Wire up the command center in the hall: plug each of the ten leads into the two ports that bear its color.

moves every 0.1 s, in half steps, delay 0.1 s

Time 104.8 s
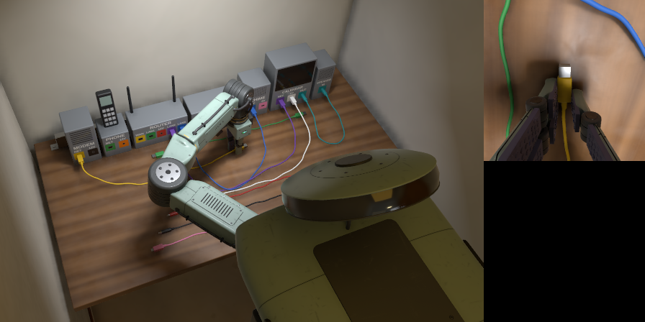C553 R515830512503600502551500414014e471767431

R497482499500498500500
R489462498500492500500
R476450494500486500500
R450442491500472500500e491464471
R427444487499458498500
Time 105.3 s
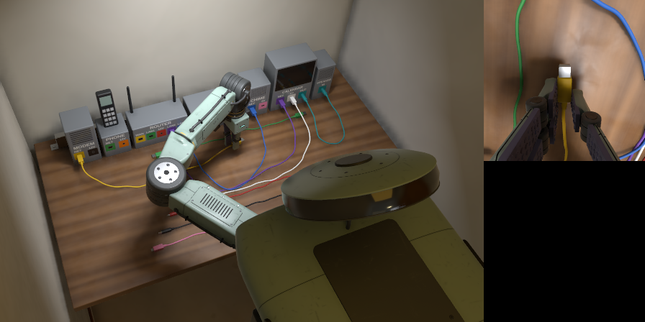C553 R509820511503600503561500421014e469762427

R414456482499448498500
R408474477500446500500e482482453
R405488476499444503500e484484453
R407496475498444501500e487490454
R410500477500446500500
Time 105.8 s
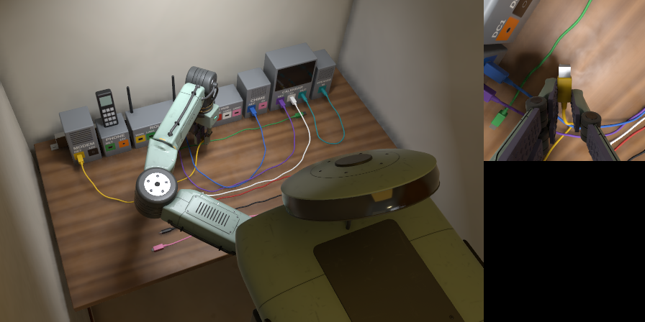C553 R484813505502600503592499462014e465757414

R407500475501444502500
R409502475498444501500e492496467
R409502475498446501500e494494472
R414504482501450502500e496498478
R422510487501454502500e497504486
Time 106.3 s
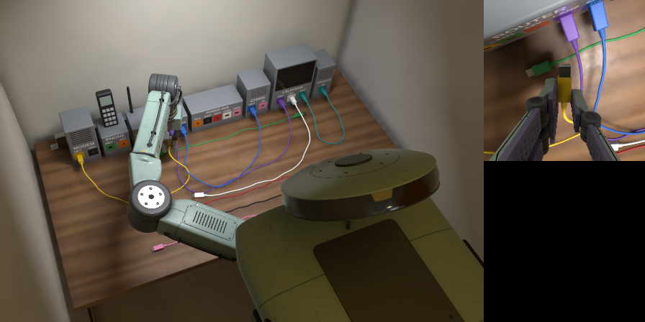C553 R458814499500600504599500514014e463757406

R438518494500464500500e498508501
R450526504500474500500
R462526508501482502500
R471524509499486503500
R481516507501492502500
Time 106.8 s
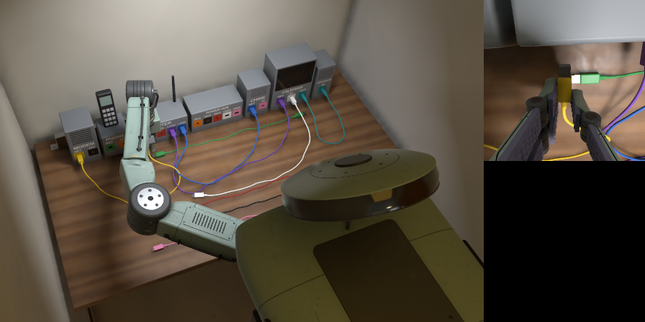C553 R445820499499600503593500538014e463761408

R489510504500496500500
R494504502500498500500
hold
R502500499
hold
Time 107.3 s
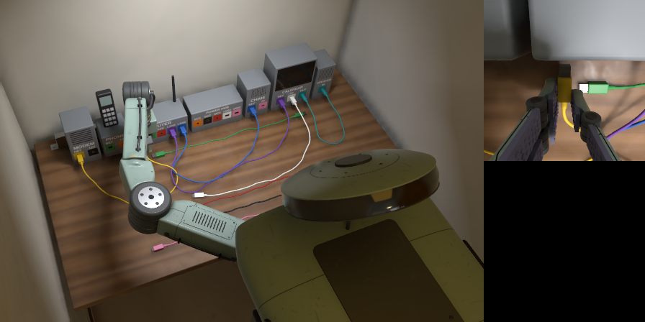C553 R444821500499600503592500539014e463762409

R500500500
R498498507500498500500
R499498513
R497498514
R494500513
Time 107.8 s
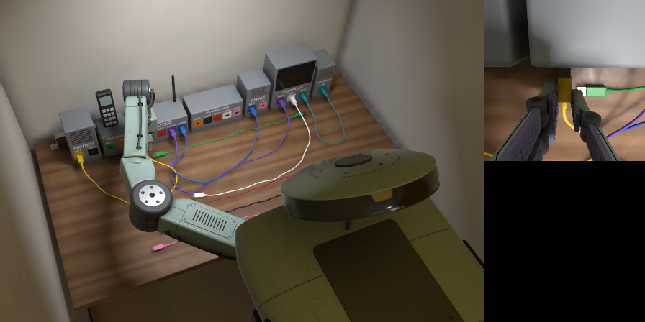C553 R444821502499600503592500540014e463762411

R493500515
R494500517
R493500520
R491500523
R491502521
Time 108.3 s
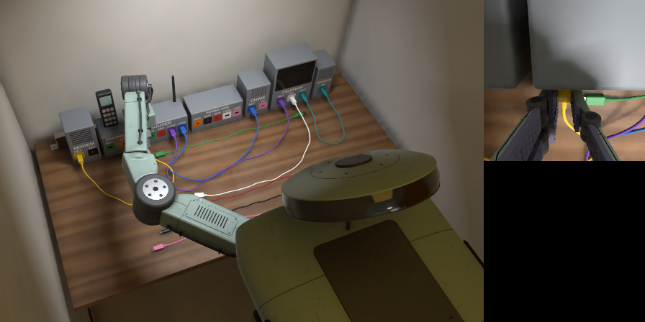C553 R442821505500600502592500540014e465763417

R493502520
hold
hold
R497502510
R500502504e498492488
R501502502
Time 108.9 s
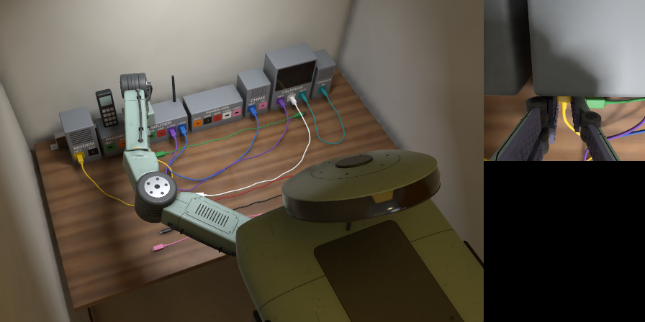C553 R442821506499600502592500540014e465762417

R502500499503500501500
hold
hold
R500500500500500500510
R502500499500500500508
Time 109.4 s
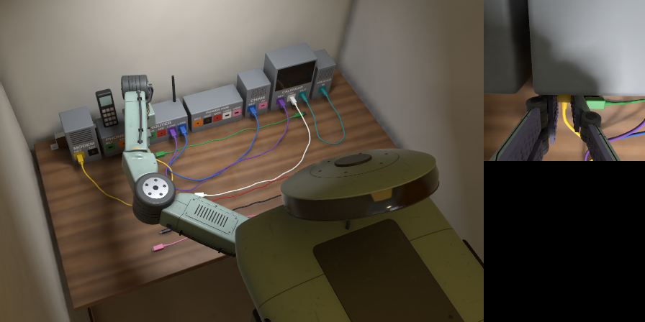C553 R442821506498600503591500541014e465762416

hold
hold
hold
R499494498
R502484495500498500500
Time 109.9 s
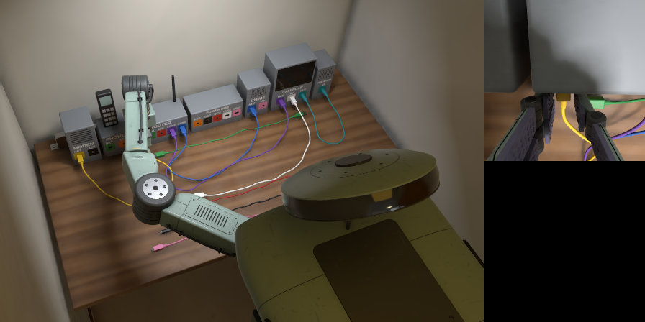C553 R442820505498600503591500541022e464762415

R507472491500494500500
R510464486500488500500
R516462481503476501500
R522468479504464500522e497470465
R525476482503456501500
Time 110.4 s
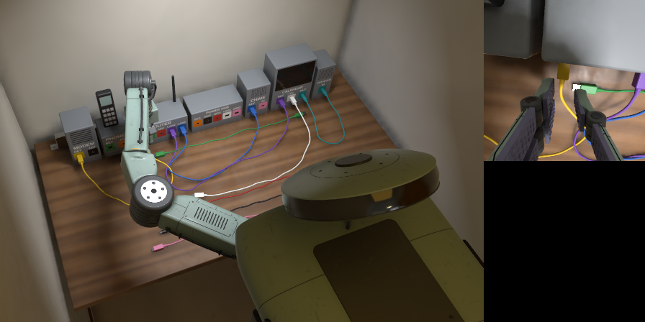C553 R446812501497600505582500557022e464756409

R523484487503452503500
R522492496503448503500
R518498502503448503500e504482499
R517500506501450504500
R517500506501450504500
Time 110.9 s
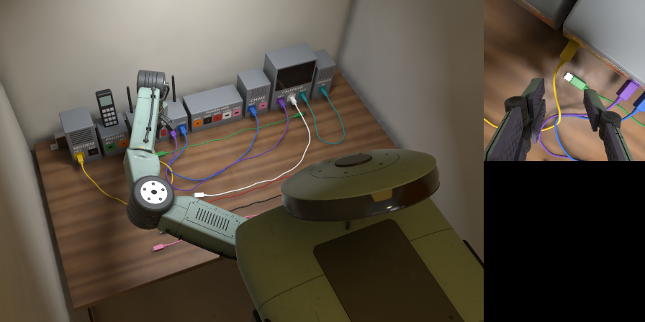C553 R451809500491599505547500588044e465751407

R515500507501450504500
R515500507502448506500e510482515
R515500507502448506500e511480517
R516500509500450504500e510486522
R514508510500450504500e511492528
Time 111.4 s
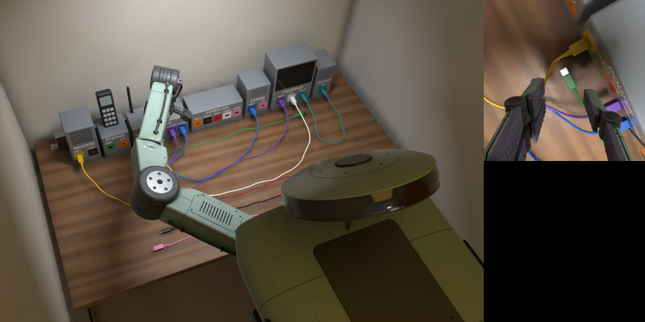C553 R455809502485599501505500600044e466747410

R512516510500450504500e511498528
R511528511500456504500e507506529
R509538514500464504500e505514530
R504536511499476503500e504514522
R503524507500486500500
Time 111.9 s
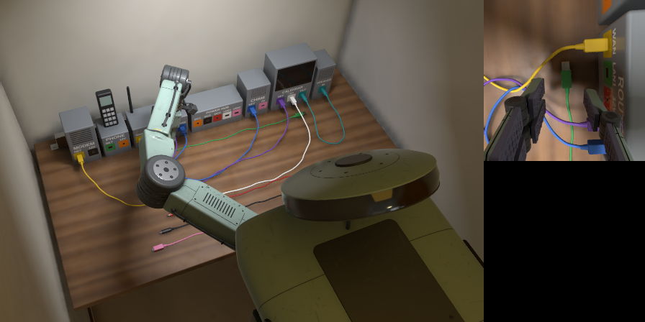C553 R458817505482598493464500593044e469749419

R501510504500494500500
hold
hold
R497510497500500500478
R493522498
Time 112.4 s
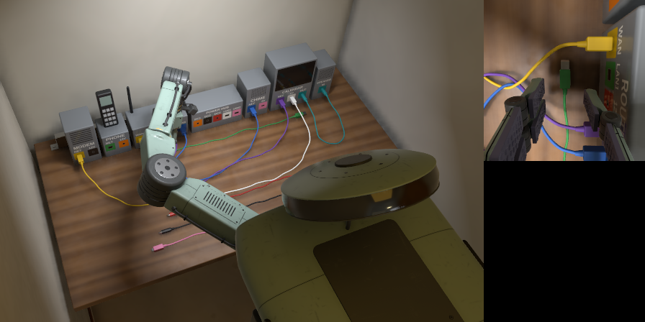C553 R458819506482598493461500592044e469749420

R491534499
R493536498
R495532498
R497526499
R500518500
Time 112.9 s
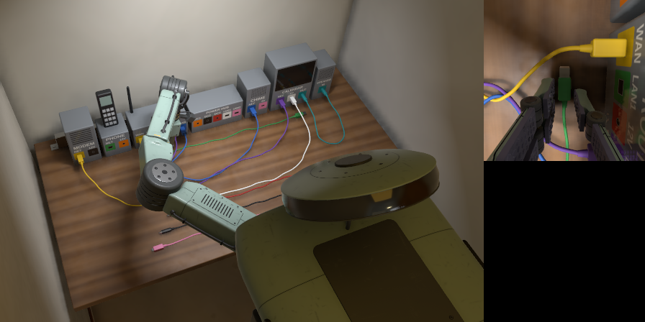C553 R457828505483598492461500592022e468755420

R503512501
R505506502
R508502503e503494503
R508502503
hold
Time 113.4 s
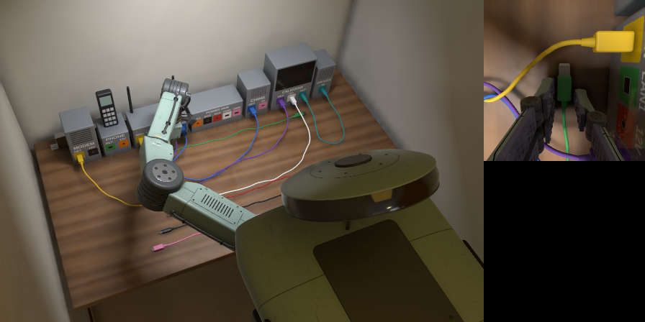C553 R458830506482598492461500592022e468755421

hold
R500502500502498499478
hold
R500502500500500500500
hold
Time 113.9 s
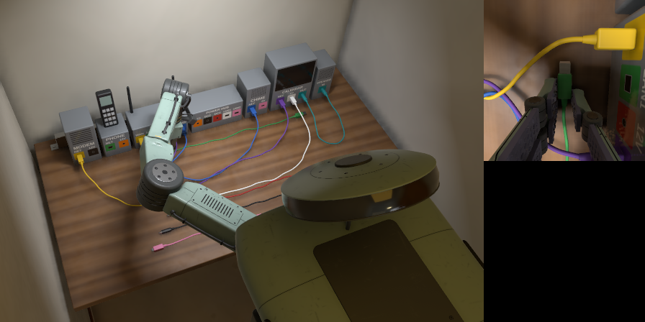C553 R458830506483598493460500592015e468755421

hold
hold
hold
hold
hold
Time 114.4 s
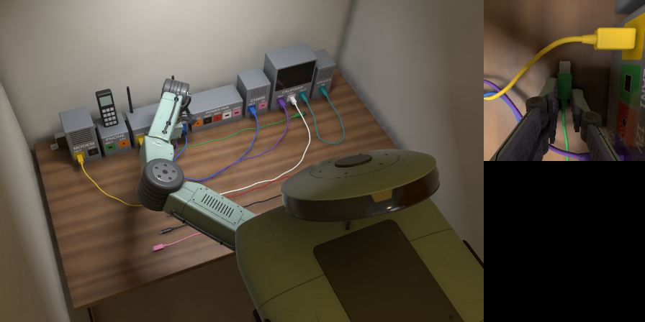C553 R458830506483598493460500592014e468755421

hold
R500502500
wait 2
R500494500
R500484500
R497464499
R494448496
R484440487500502500500e501468480
R468442473501506497500e496470467
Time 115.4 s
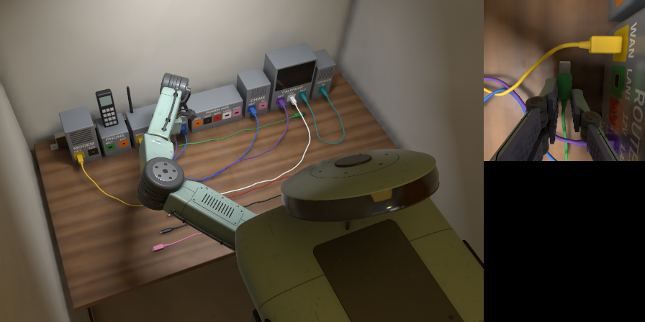C553 R457821505483598493461500592014e468750418

R442450454502512495500e488480447
R422464436501514491500e483492434
R408478428503516490500e481502428
R404490423503518490500e482512430
R402498422503518490500e485518439
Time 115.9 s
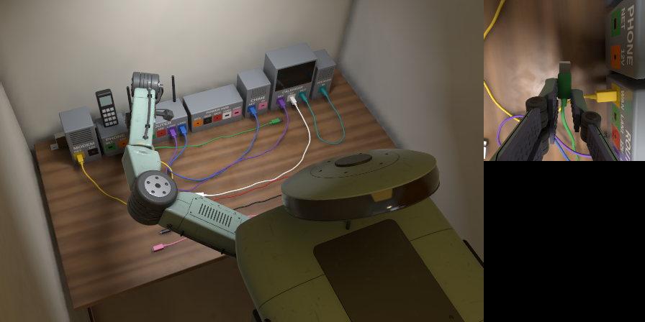C553 R440811491488599497471500596014e465748405

R401500420501518491500e489518449
R402500422502518493500e491518460
R404500423502518493500e492520473
R417502435500522494500e495520487
R440500454499528496500e497514499
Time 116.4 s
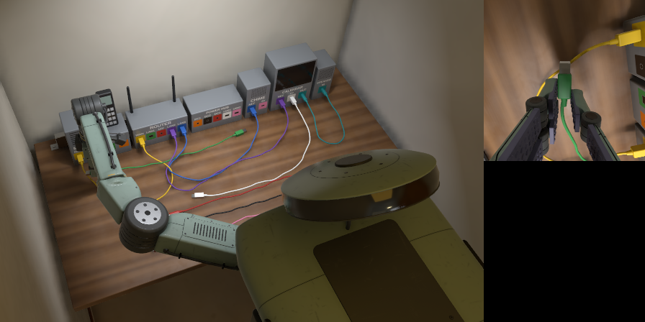C553 R411810468497600501490499599014e462754391

R473500485499538503500e498506501
R506500515500548506500e499500498
R525500533501554508500e501496497
R532500539501554508500
R535500540504556509500
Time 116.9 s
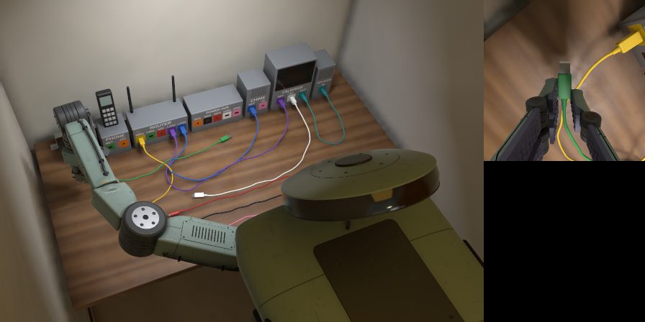C553 R408810467495600502526500596014e461755391

R537500540505556507500
R537500540507556506500e500500494
R535500542507556506500
R532504539507552506500
R529510538506546504500
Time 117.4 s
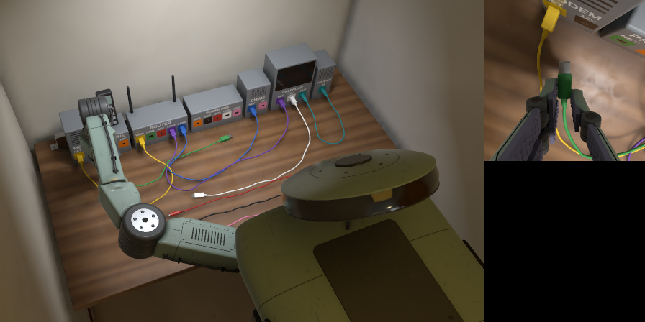C553 R419810479491599511576500565014e461756390

R519522533505536502500
R510532531505526502500
R504536526503518501500
R502532521503512501500e498516511
R503522514503508501500e498506507
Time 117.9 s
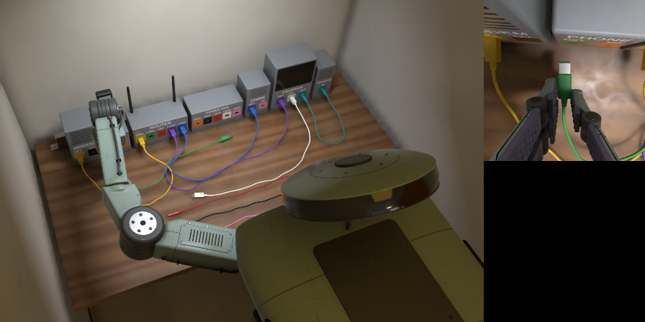C553 R422817487492598517590500543014e460762393

R501514508
R501506502500502500500
R500502500
hold
hold
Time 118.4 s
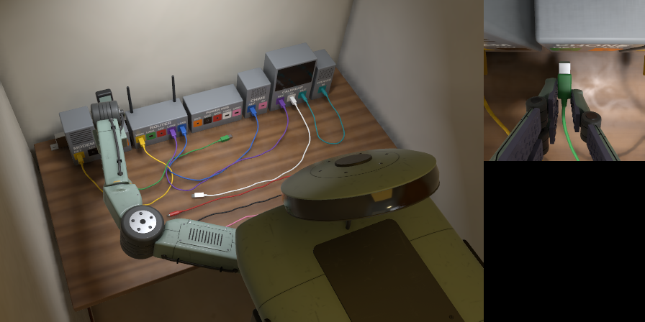C553 R423820489493598518592500539014e460763394

hold
R498498507498500501500
R497496514496500500500
R495498515
R494500513
R493500515
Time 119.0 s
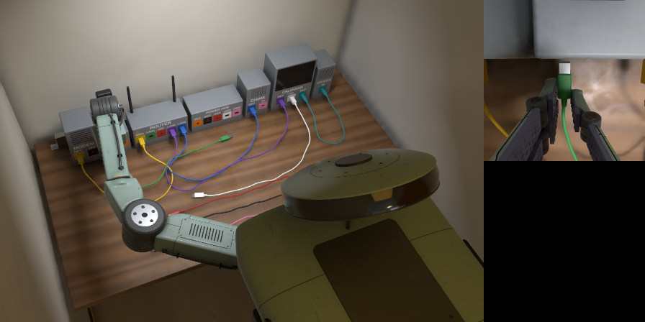C553 R422820492493598516592500539014e460763398

R492498518
R493500520
R491500523
R491500523
R493500520
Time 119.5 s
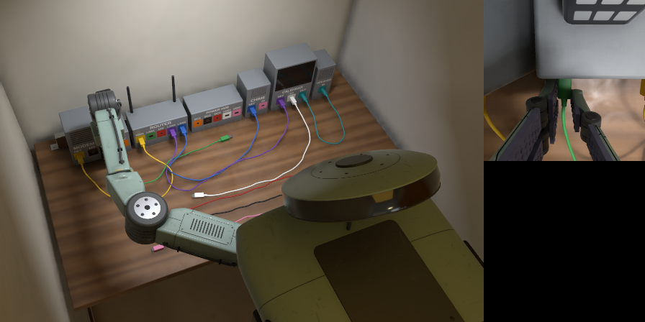C553 R420820495494599514592500539014e461764404

hold
hold
R495500510
R498500505
R499500503
R501500502
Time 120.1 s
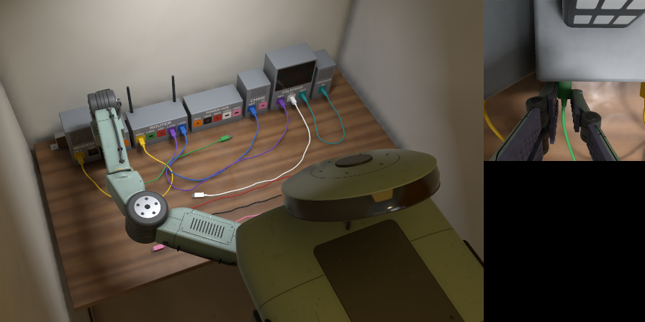C553 R420820495493599515592500540014e461764404

R501500502
R501500502503500501500
hold
hold
R501500502500500500510
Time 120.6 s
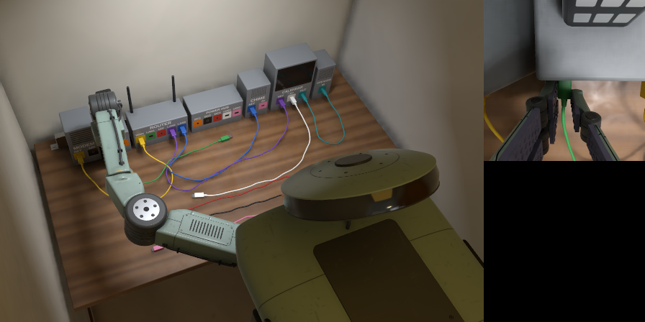C553 R420820495493598516592500540014e461764403

R500500500500500500508
hold
R500500500
hold
hold
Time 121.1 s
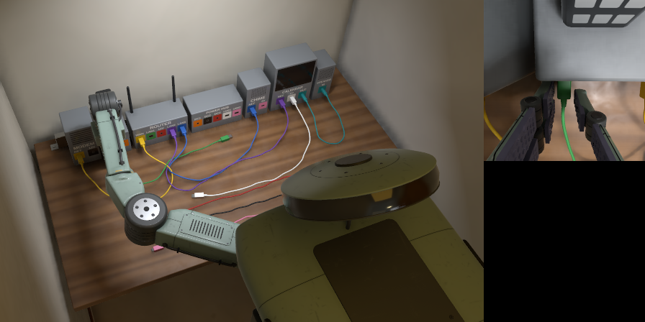C553 R420820495493598516592500540022e461764403

R501496497
R503488497
R511476496500504500500e501482491
R525464493500512500500e502476482
R550462496497522499500e502476482
R581468504495536498500e501480487
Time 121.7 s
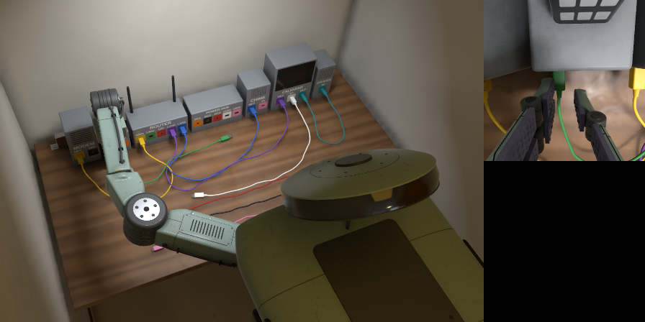C553 R424814494493598516594501534022e461759400

R600478515495548498522e503486497
R606488526495554498500e503494514
R610494537494558500500e506498532
R606498541494558500500e508498544
R605500546494558500500e511500551
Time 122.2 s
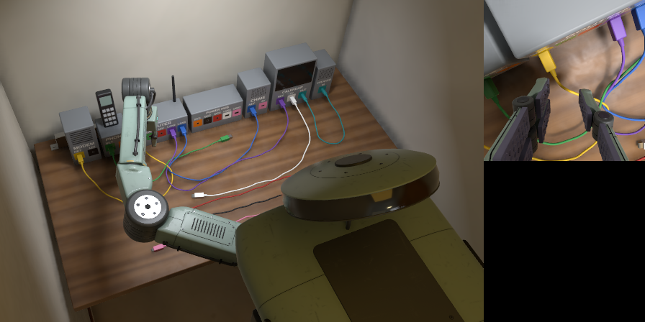C553 R452809501501599513599501486041e463757405

R603500546494556500500e514500559
R608500547494556500500e518502564
R605500546494556502500e520500565
R603506546496556501500e526502567
R597514542497552503500e527506565
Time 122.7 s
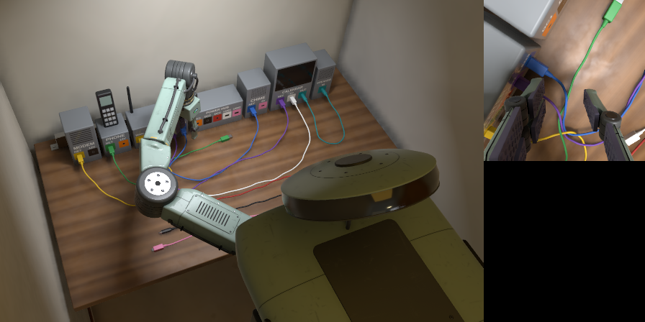C553 R482809513504600505577500437044e468757422

R589526537497548503500e525514559
R573540530499538503500e520518548
R553542521498528501500
R530530512500516500500
R517518506500508500500
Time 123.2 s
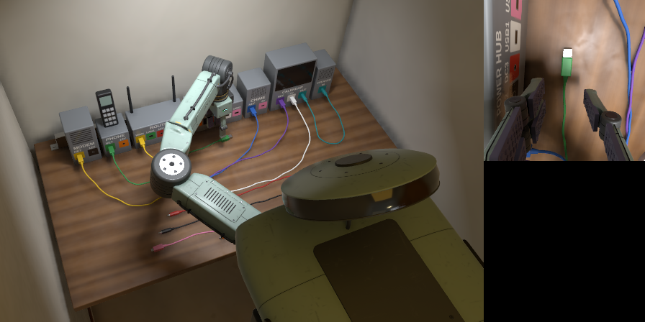C553 R500817521503600501551500414044e473760433

hold
hold
hold
hold
R500512500500502500478
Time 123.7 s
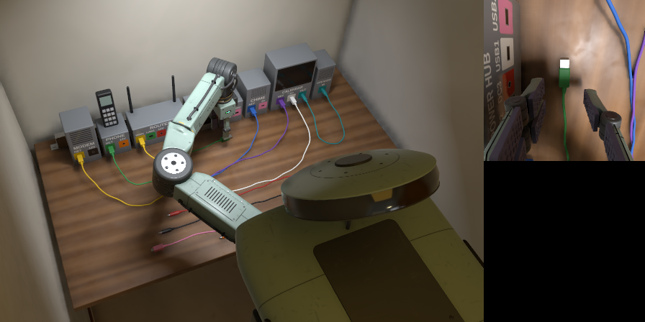C553 R502819522503600501548500412044e473762435

R500524500
R500534500
R498536501502500499500
R500532500
R500526500e499504498
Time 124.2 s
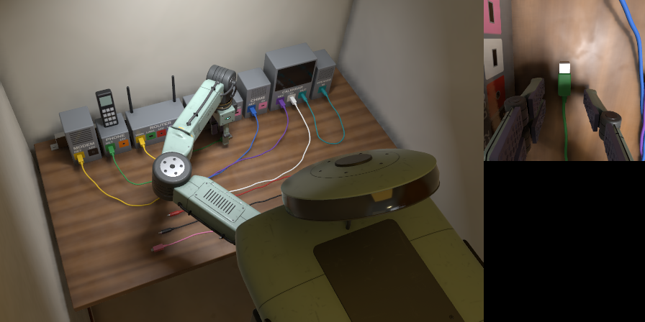C553 R503828522503600502547500412040e473767435

R500518500
R500510500
hold
R498502501
R498502501500502500478
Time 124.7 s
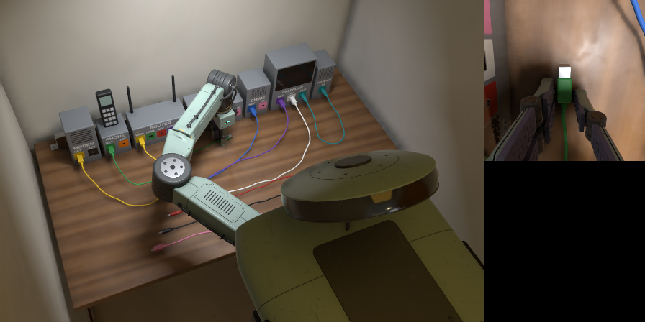C553 R503830522503600502547500412022e473767435

hold
R500502500500500500500
hold
hold
hold
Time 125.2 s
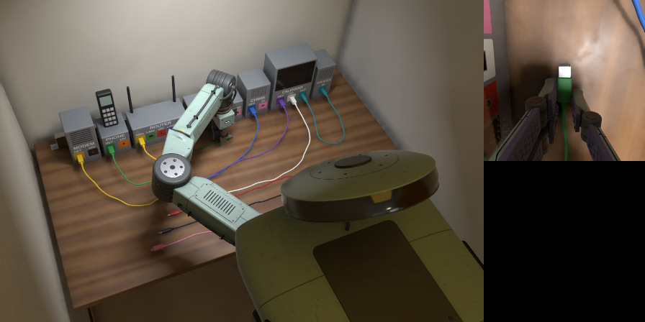C553 R502830522503600502546500411014e473767435

hold
hold
R500492500
R497482499500498500500
R492464497500492500500
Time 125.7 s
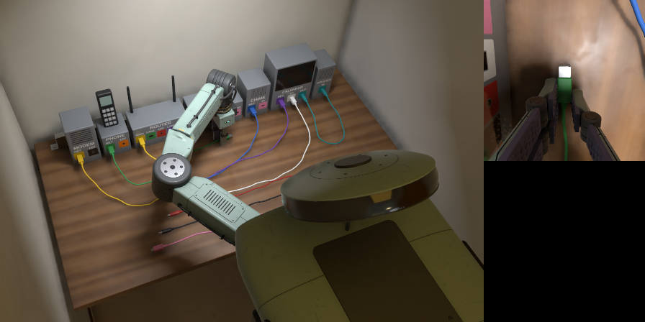C553 R502829522503600502547500412014e473766434

R483448494500486500500
R465442486500472500500
R449444479500456500500e488464468
R441456473500448500500e485466461
R437472470500444500500
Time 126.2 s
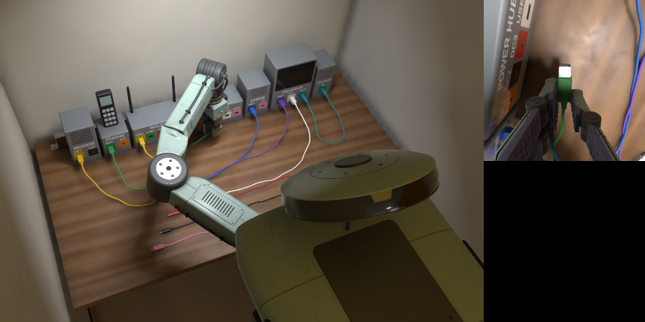C553 R492815517502600503572501431014e470758427

R436488467497444499500
R436496467497444499500
R438500466500442500500e485490456
R440500465501444502500e487486456
R438500466500446500500e489490459
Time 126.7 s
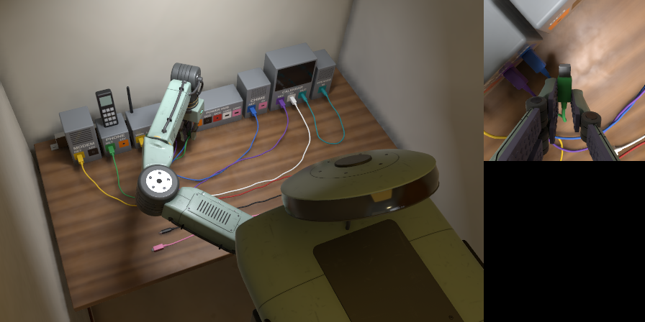C553 R474813508501600504598500479014e466756416

R438502466500446500500
R439504470500446500500
R444508476500450500500
R451518489498460501500
R458526503498470501500e500506506
